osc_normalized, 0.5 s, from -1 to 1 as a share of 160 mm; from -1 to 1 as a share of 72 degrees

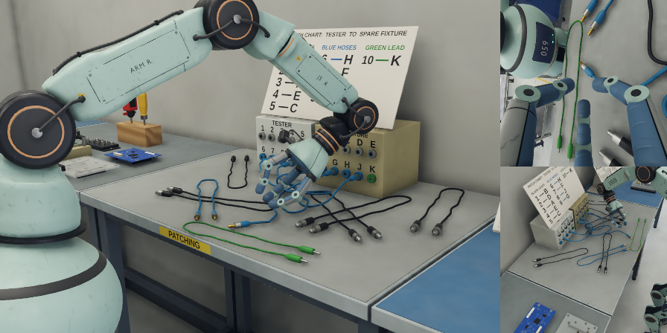R 397 -108 64, -68 39 -62, 54 -31 -78, 27, tips 0 -22 147, 19 10 147, -19 11 147. Base. Camera -370 -846 415, 67 69 -26, 71 -70 -4

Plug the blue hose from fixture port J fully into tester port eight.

[-0.197, 0.125, -0.123, 0.000, 0.000, 0.000, 0.89, 0.000, 0.061, -0.025, -0.069, -0.037, -0.032, 0.079, -0.047, -0.039, 0.000, 0.000, 0.000]
